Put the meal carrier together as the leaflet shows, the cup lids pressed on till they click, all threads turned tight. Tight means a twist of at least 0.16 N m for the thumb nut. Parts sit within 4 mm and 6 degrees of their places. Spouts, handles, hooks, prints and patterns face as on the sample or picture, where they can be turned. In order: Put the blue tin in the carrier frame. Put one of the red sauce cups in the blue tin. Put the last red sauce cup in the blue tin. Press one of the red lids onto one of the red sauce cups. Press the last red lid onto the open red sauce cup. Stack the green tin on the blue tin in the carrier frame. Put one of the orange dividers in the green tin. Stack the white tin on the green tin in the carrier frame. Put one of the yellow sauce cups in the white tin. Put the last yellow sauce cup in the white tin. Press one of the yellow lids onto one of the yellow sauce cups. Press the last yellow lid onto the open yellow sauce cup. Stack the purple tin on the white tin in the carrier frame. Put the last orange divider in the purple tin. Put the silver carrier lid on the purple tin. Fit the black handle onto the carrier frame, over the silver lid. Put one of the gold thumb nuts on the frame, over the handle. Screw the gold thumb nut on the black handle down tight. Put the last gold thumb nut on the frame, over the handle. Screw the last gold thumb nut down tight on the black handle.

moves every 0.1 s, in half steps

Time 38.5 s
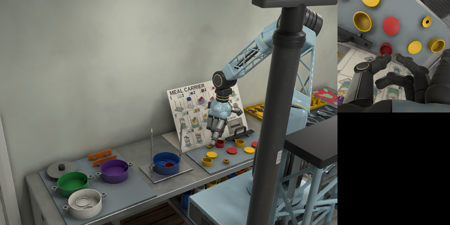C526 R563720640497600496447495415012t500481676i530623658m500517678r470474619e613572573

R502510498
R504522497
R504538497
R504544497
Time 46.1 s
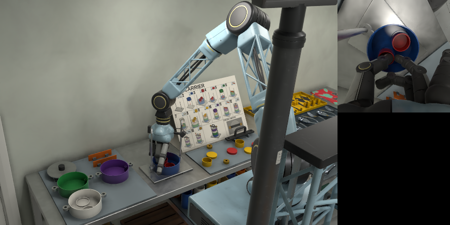C526 R497728597498599489471489405003t500485675i530623658m500511677r470474619e571573577

Rt500494500m500504500
Rt500496501m500502501
Rt500498501
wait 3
R500482500
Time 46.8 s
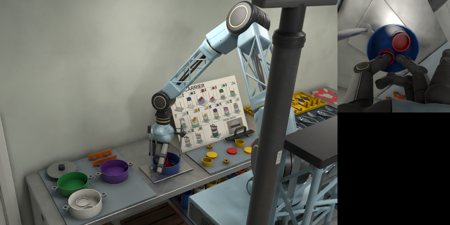C526 R497728597498599489471489405010t500481676i530623658m500514678r470474619e571573577

R501462504
R504440513
R506430523
R506424534
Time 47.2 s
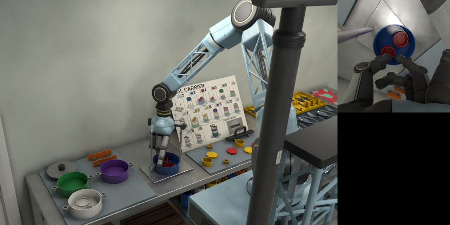C526 R498718599498599489471489405010t500481676i530623658m500514678r470474619e575568574

R506424537
R507426539
R507426539
R507426541
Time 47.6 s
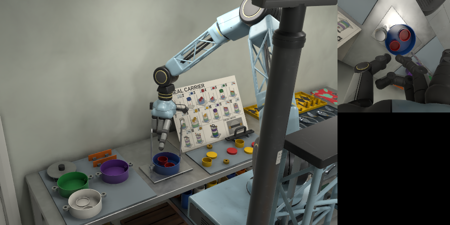C526 R499703607498599489471489405010t500481676i530623658m500514678r470474619e580562569

R509426541
R519432541
R533440539500502498500
R551462536502512498500
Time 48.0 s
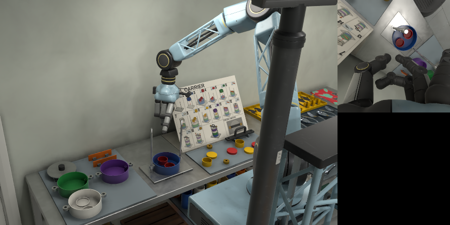C526 R503689615498599489471489405010t500481676i530623658m500514678r470474619e585559566

R566484531504524499500
R586510526506532499500e541482479
R599528520506534497500
R607540518506534497500
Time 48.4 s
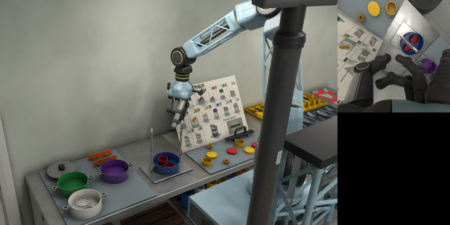C526 R519689620497600493453492412010t500481676i530623658m500514678r470474619e592555562

R604542517504534497500
R604540515504532497500
R604540517506532497500
R604540517506534497500
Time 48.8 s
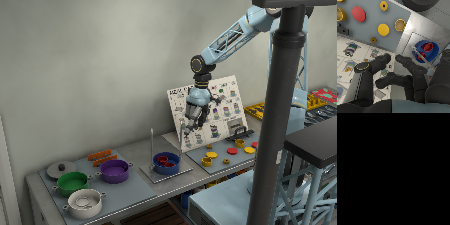C526 R540698624497600496434496425010t500481676i530623658m500514678r470474619e599554559

R604540515505534495500
R604542517503534495500
R602544517503532495500
R600550516504522497500
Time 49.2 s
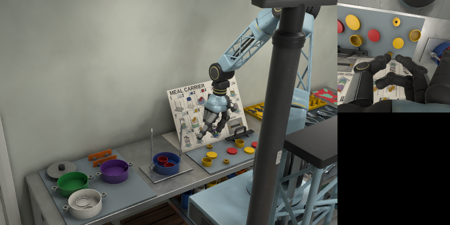C526 R561706628499600499418499442010t500481676i530623658m500514678r470474619e604554559

R592554517502510498500
R578552515
R561544514
R537538506
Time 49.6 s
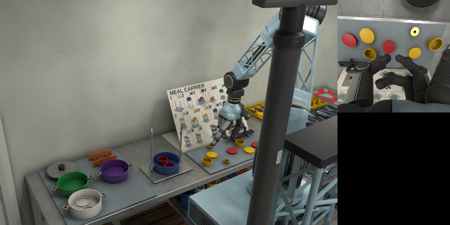C526 R577716631500600499416500446010t500481676i530623658m500514678r470474619e611560563

R519532503
R506520501
hold
hold
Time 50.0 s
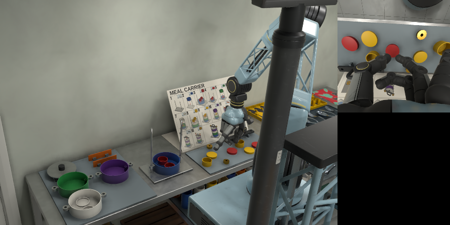C526 R580721631500600500416500446010t500481676i530623658m500514678r470474619e612562565

hold
hold
R500500500t500486500m500509499
hold
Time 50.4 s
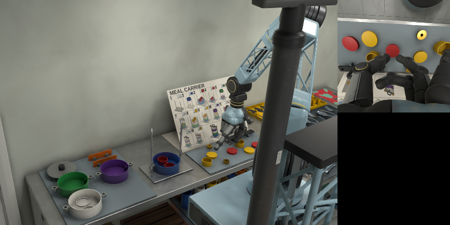C526 R580721631500600500416500446020t500475676i530623658m500518678r470474619e612562565

Rt500489500m500511500
Rm500508501
hold
Rm500503500
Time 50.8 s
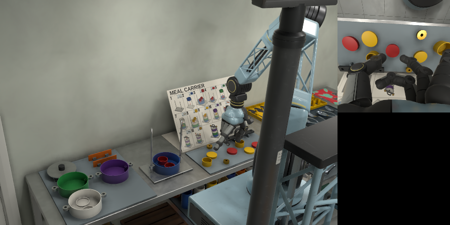C526 R580721631500600500416500446037t500468676i530623658m500528678r470474619e612562565

hold
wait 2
R500510500
R498520500
R498534500e501520518
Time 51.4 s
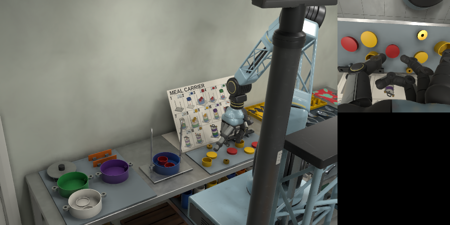C526 R580723631500600500416500446038t500467676i530623658m500528678r470474619e611563566

R498538500e502524522
R500536498
R498524500
R500514500
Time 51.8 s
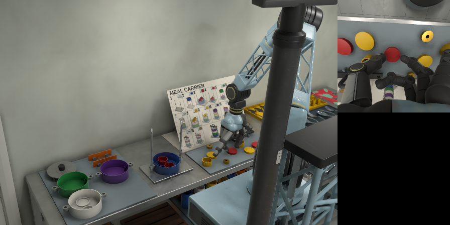C526 R579729631500600500416500446038t500467676i530623658m500528678r470474619e611567570

hold
R502500500
hold
R500500500500502500500t500499500
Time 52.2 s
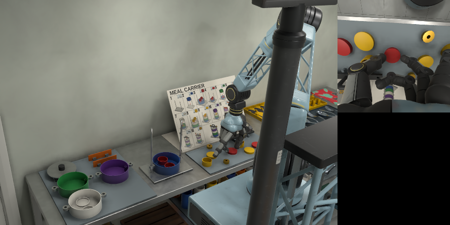C526 R579730631500600500416500446037t500468676i530623658m500528678r470474619e611568570

R500500500
hold
hold
Rt500508500m500492500
hold
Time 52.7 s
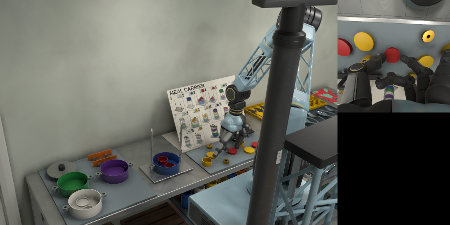C526 R579730631500600500415500447035t500468676i530623658m500527678r470474619e611568570

Rt500508500
Rt500507500m500495500
Rt500507499m500494499
Rt500507499m500492499
Rt500508498m500490498
Rt500508497m500489496
Rt500508496m500488495
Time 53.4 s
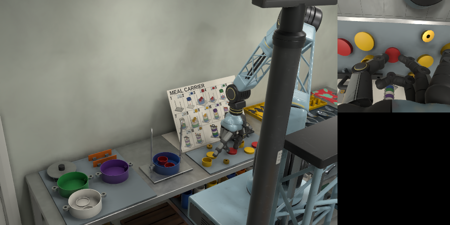C526 R579730631500600500415500447024t500475677i530623658m500522679r470474619e611568570

hold
hold
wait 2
R498484498
R495468493
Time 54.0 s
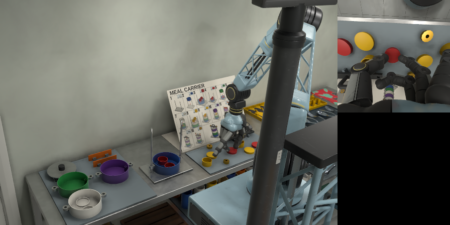C526 R579728631500600500415500447025t500474676i530623658m500522679r470474619e611567570

R484460476
R472468454
R454476433
R443480416
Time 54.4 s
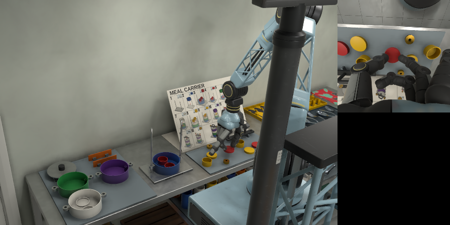C526 R573722621500600500415500447025t500474676i530623658m500522679r470474619e608560564

R438484407
R437484405
R434484408
R428482413
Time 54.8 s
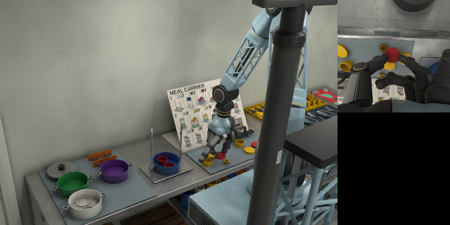C526 R560719602500600501415501447025t500474676i530623658m500522679r470474619e597551556

R417480427
R407478441
R399478456
R395478465
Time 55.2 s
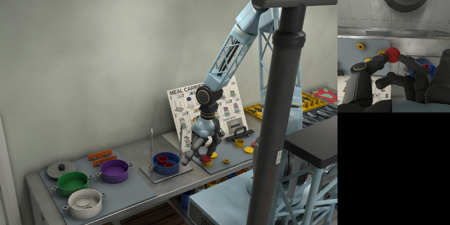C526 R541714591500600501415501447025t500474676i530623658m500522679r470474619e584546551

R392478474
R390478476
R397480479
R406484483500500500500
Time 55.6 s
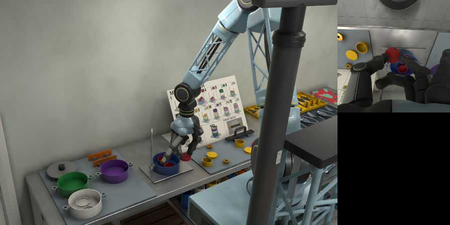C526 R519710586500600500415500447025t500474676i530623658m500522679r470474619e573545549

R420498495e464516512
R433512509e468524526
R454522516
R468520518
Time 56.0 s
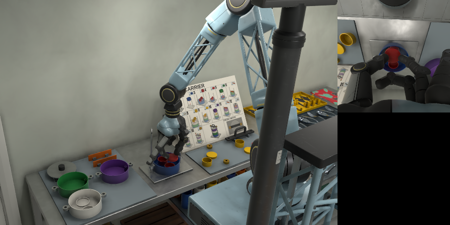C526 R507713588501600500415501447025t500474676i530623658m500522679r470474619e565549553

R484514511
hold
hold
hold
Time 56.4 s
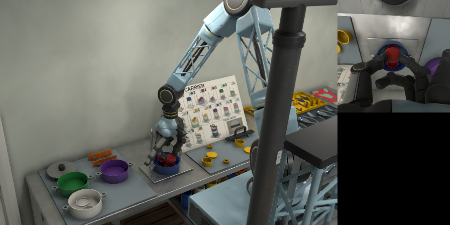C526 R506714589500600500415500447025t500474676i530623658m500522679r470474619e564551555

hold
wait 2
R500514502497500505500
R503528504493500509500
R505536505492500513500
